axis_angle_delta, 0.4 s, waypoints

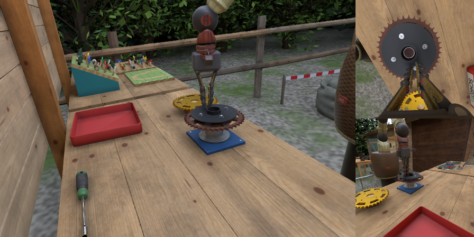R 704 72 127, 0 1 -100, 99 13 0, 7. Base. Camera 711 877 435, 12 -90 -41, -99 -9 -8

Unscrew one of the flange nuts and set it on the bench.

position: 0.0 0.0 0.0; rotation: -0.01 0.00 1.00 36.0; gripper: 1.9
base: 0.0 0.1 0.0
